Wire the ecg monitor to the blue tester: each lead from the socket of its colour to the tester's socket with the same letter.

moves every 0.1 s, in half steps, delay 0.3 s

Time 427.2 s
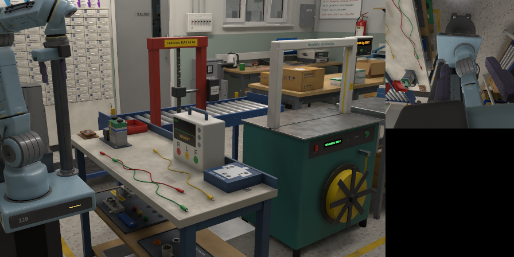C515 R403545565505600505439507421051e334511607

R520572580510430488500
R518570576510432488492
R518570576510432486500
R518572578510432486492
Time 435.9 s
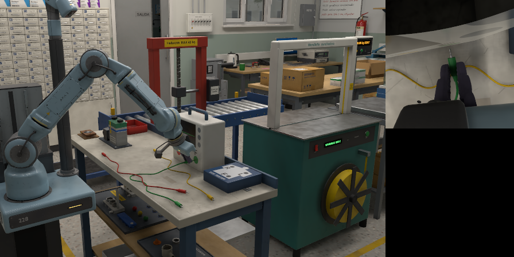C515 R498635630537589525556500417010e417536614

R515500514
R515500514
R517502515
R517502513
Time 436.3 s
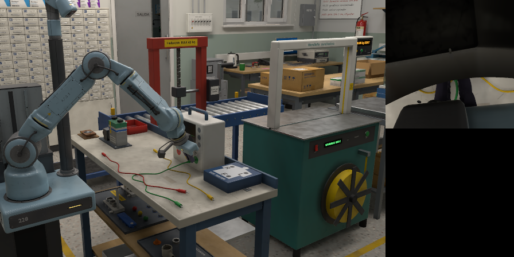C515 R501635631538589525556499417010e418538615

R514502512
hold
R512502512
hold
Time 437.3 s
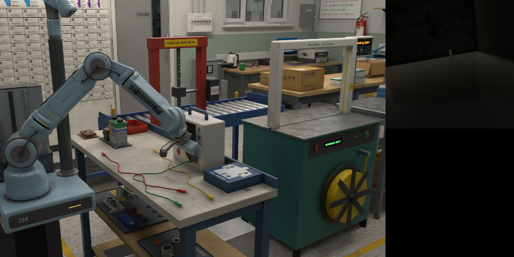C515 R503635632537590524556499417010e419539617

hold
R500500500500500500500
hold
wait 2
R500500500500500500512
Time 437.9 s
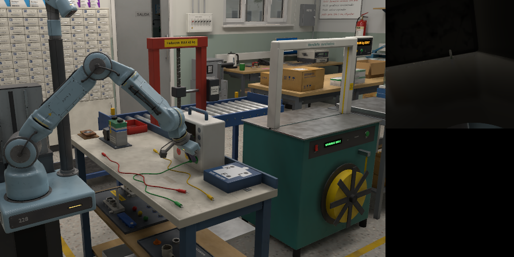C515 R503635632538589525556499417010e419539616

hold
hold
hold
R496496499
R485484495500498502500
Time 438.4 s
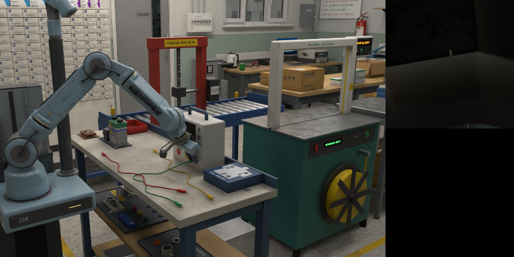C515 R503635632538589525556499417023e419539616

R470468493500494502500
R453456496500484500500
R430450506500474500500
R408450521500464500500
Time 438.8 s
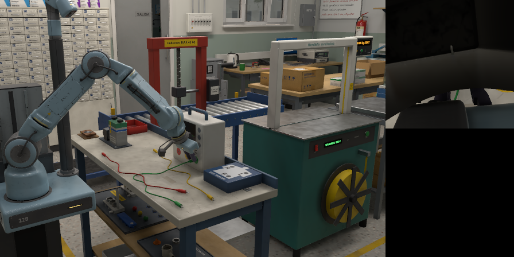C515 R500633631537589526557500418023e418537615

R393456536500458502500
R386466547498454502500
R393478562498454500500e441468500
R405490582500454500500e460480513
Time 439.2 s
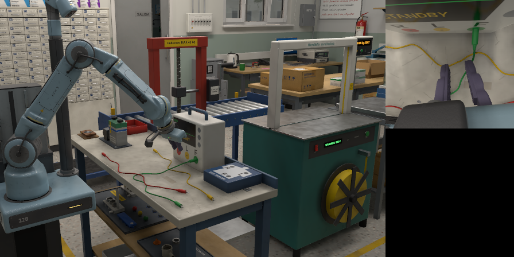C515 R487623633533589532571499429023e406527610

R424504599500454502500e488496523
R449516613500454502500e516512534
R473526619500454502500
R488534616500456502500
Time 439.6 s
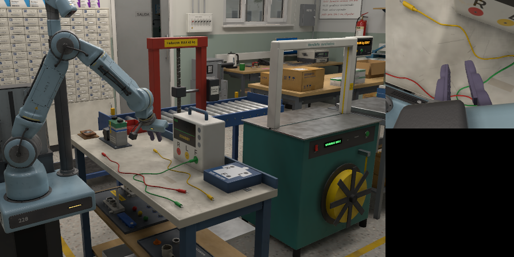C515 R464618647520589540590499457023e393520609

R497542606500458502500
R501548585500464500500
R504548558500472500500
R505542530500484500500
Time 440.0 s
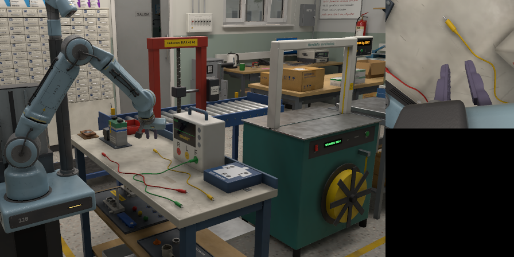C515 R456624675502590544600500495023e400525618

R506530511502494500500
R502514502
hold
hold
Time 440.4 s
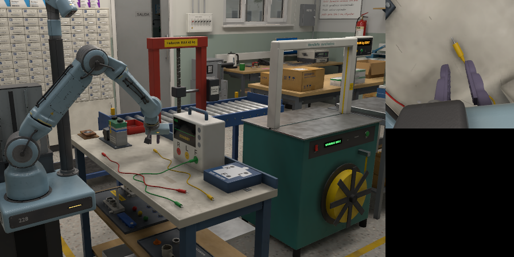C515 R457634686494590543599501513023e411534625

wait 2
R501508504498500500505
R503516508
R504526511500498498500
R504530511
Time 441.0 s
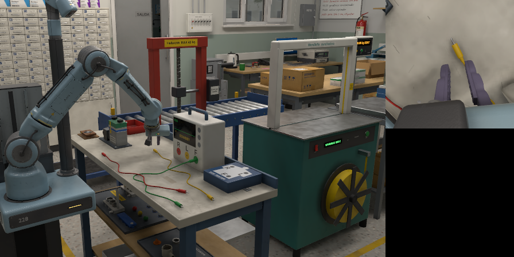C515 R457635686494590544599501513023e413535625

R501532514500498500500
R500528512
R500522510
R499514506
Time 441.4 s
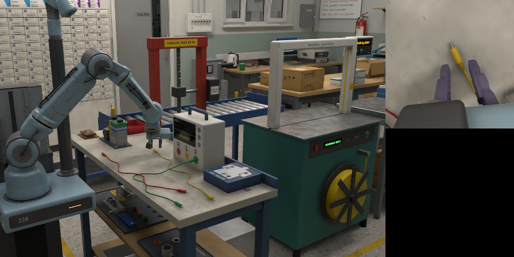C515 R458640688494590543599500514028e415539627

R498506502
R500502500e496500509
Re496500509
R500500500500500500473
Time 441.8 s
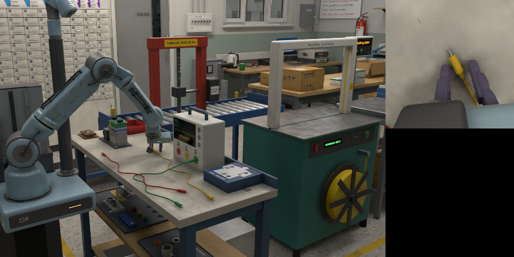C515 R458645690493590543599500514028e418542629

hold
R500500500
hold
hold
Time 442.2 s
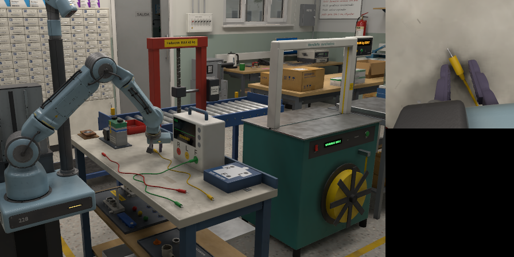C515 R458645691493590543599500514027e417542630

hold
hold
hold
R498486500500502500500
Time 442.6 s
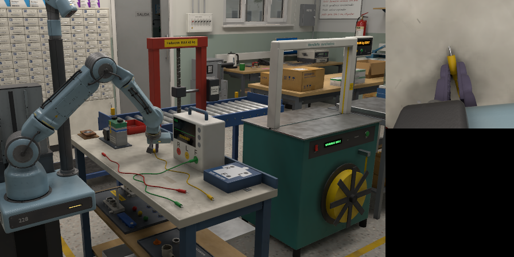C515 R458645690494590543599500514010e417542630

R496468499500506500500
R495446497500516498500
R495430493500526500500
R496412478500536500500
R500406455498544500500
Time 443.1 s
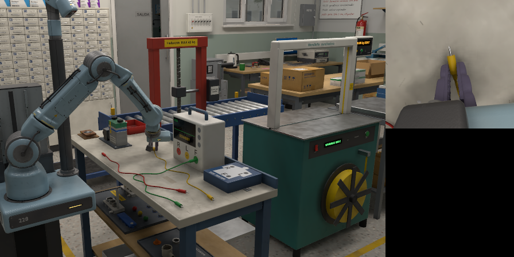C515 R458643690494590543599500513010e415540630

R509424427500548500500
R522450407500550500500
R540474393500550500500
R550494395500550500500e486488480
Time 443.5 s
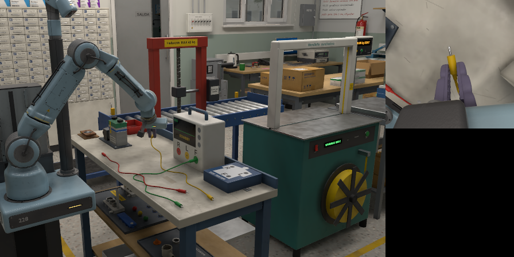C515 R457626687505590544600500490010e401527626

R565512397500550500500
R568522404498548500500
R572536412498548500500
R565546423500542500500
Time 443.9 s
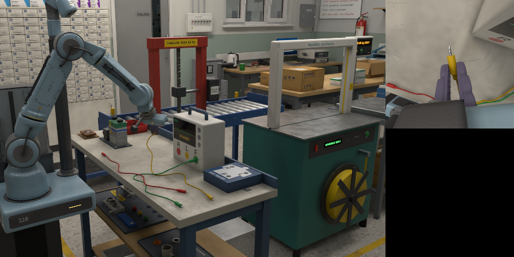C515 R465617663523590538586500450010e393521619

R551556446500530500500
R537560467500520498500
R520550488500510498500
R508534499
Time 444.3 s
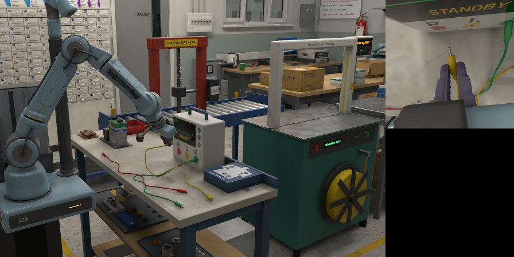C515 R479624644534590528564500423010e401525618

R500518502
hold
hold
hold
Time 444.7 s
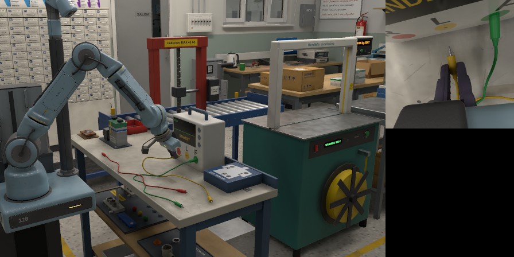C515 R484635639537590524556499417010e409530617

R505500503
R511500506
R516500509500500502500
R518500511e506510523
